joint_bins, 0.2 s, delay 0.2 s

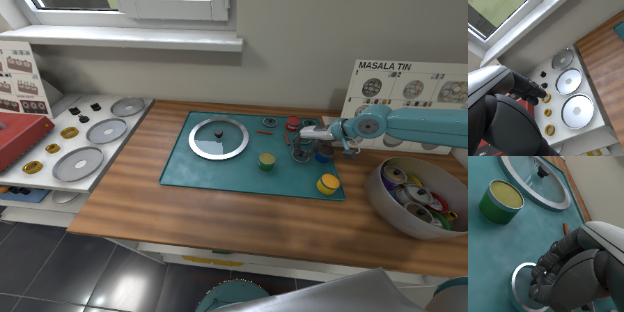R joints 110 74 -123 107 91 -27 -8, 502 -328 42, 4 3 -100, 80 60 4, 6, tips 15 36 124, 24 58 125, 6 57 125. L joints 35 105 18 112 106 -89 26, 387 415 398, 0 0 -100, -100 0 0, 96, tips 15 12 123, 21 -106 124, 4 -106 125. Torso joints 245. Base. Head -11 50. Camera 169 -15 494, 62 -13 -77, -20 -98 0

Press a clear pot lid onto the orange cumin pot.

136 150 134 148 123 112 129 0 128 128 128 128 128 128 128 128 128 128 128 128 128 128 128 128 255 128 128 128 128 128 128 128 128 128 128 128 128 128 128 128
